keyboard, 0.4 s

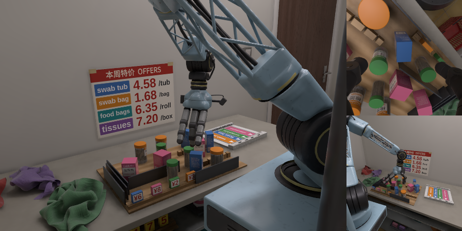R 71 341 887, -8 99 -12, -27 -14 -95, 109, tips 0 -71 176, 30 124 157, 0 61 178, -30 124 157. Camera 499, -1 28 96, 100 4 0

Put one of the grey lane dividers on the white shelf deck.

> d61 f7 w19 k2 e17 x29 thumb 0 10 0 middle 0 -14 0
